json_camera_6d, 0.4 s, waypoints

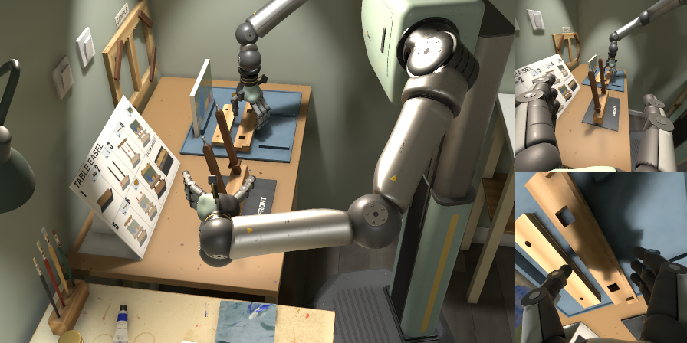R -31 -190 2016, -2 75 66, 83 39 -41, 90, tips 0 -55 145, 23 53 146, 0 53 146, -23 54 147. L -89 25 1332, -5 -54 84, 100 -5 3, 126, tips 0 76 145, 23 -74 147, 0 -74 147, -23 -74 147. Base. Camera 1249, -3 -75 -66
{"right": {"position": [-0.031, -0.190, 2.016], "rotation": [0.561, -0.542, 0.626, 0.827, 0.385, -0.409], "gripper": 0.090, "thumb": [0.000, -0.055, 0.145], "index": [0.023, 0.053, 0.146], "middle": [0.000, 0.053, 0.146], "ring": [-0.023, 0.054, 0.147]}, "left": {"position": [-0.089, 0.025, 1.332], "rotation": [-0.027, -0.842, -0.539, 0.998, -0.048, 0.026], "gripper": 0.126, "thumb": [0.000, 0.076, 0.145], "index": [0.023, -0.074, 0.147], "middle": [0.000, -0.074, 0.147], "ring": [-0.023, -0.074, 0.147]}, "base": [0.000, 0.000, 0.000]}

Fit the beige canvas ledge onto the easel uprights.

{"right": {"position": [-0.031, -0.173, 2.031], "rotation": [0.562, -0.539, 0.628, 0.827, 0.386, -0.408], "gripper": 0.080, "thumb": [0.000, -0.052, 0.145], "index": [0.023, 0.045, 0.146], "middle": [0.000, 0.045, 0.146], "ring": [-0.023, 0.046, 0.147]}, "left": {"position": [-0.089, 0.025, 1.332], "rotation": [-0.027, -0.842, -0.538, 0.999, -0.048, 0.026], "gripper": 0.126, "thumb": [0.000, 0.076, 0.145], "index": [0.023, -0.074, 0.147], "middle": [0.000, -0.074, 0.147], "ring": [-0.023, -0.074, 0.147]}, "base": [0.000, 0.000, 0.000]}
